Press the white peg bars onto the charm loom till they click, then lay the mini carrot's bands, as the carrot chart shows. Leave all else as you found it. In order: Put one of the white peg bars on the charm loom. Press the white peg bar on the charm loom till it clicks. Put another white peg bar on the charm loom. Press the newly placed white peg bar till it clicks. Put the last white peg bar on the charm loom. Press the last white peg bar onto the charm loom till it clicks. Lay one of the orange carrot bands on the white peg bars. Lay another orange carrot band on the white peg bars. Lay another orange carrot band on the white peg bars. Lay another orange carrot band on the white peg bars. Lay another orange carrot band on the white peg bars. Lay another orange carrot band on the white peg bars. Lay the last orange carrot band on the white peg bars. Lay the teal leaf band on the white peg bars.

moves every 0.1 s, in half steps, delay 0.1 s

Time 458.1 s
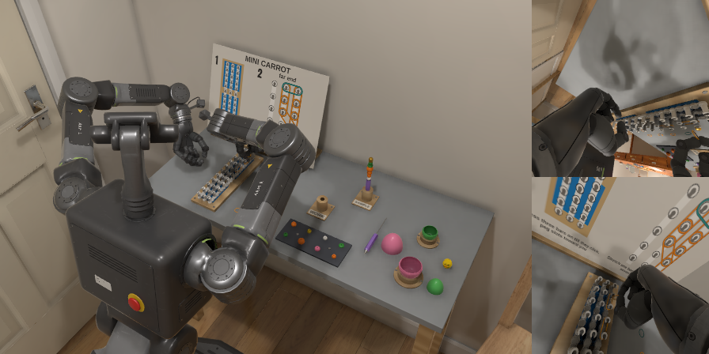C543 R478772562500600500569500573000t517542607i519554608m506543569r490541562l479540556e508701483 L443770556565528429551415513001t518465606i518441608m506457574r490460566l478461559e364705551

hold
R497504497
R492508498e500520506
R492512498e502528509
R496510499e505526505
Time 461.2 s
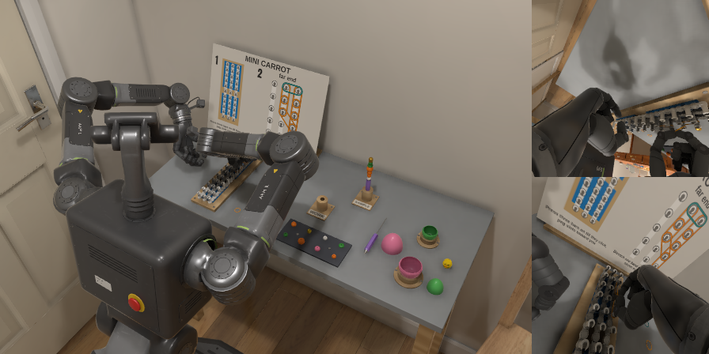C543 R472776556509599510565487575000t517542606i519554608m506543571r490541563l479539557e511708483 L443770556565528429551415513001t518465606i518441608m506457574r490460566l478461559e364705551

hold
hold
hold
Rr500500501
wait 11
R499498496502500501500
hold
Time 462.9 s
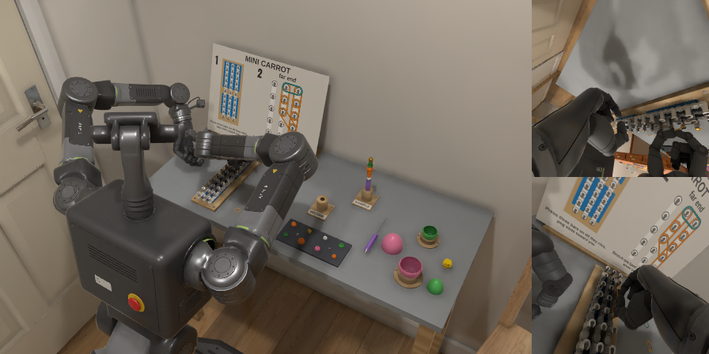C543 R472776556511599513565483574000t517542606i519554608m506543571r490541564l479539557e510708484 L443770556565528429551415513001t518465606i518441608m506457574r490460566l478461559e364705551

hold
R501496498
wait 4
R499498496500498500500t501503498i501497498r500500499
R498498491498494501500t501504498i501496498m500501498r500500497l500501498
R496498491498494501500m500500497
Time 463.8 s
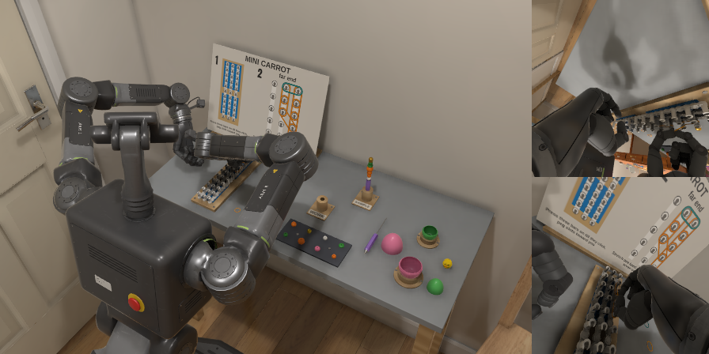C543 R472776556511598513564483575000t517542606i519554608m506543571r490541564l479539557e510708484 L443770556565528429551415513001t518465606i518441608m506457574r490460566l478461559e364705551

R496496491498494501500m500500497r500500497l501501498
R496496491498494501500m500500497r500500497l501501498
R496496491497492503500m500500497l500501498
R496498491r500501498l500500498
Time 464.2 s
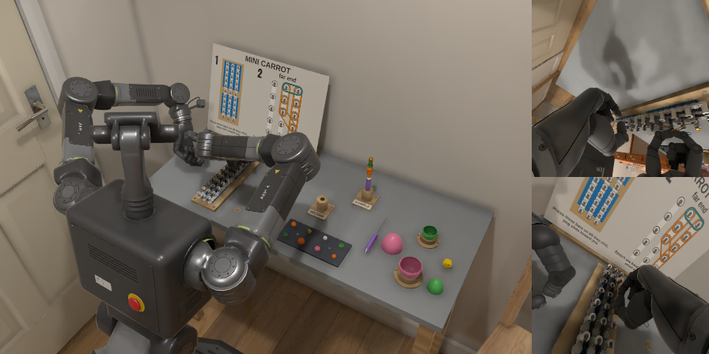C543 R471776554510599512561485578000t518543606i519554608m506543568r490541560l479540555e512708483 L443770556565528429551415513001t518465606i518441608m506457574r490460566l478461559e364705551

R498498493i501495497m500501498r500501498l500500498
hold
Rm500501499r500501499l500501499
hold
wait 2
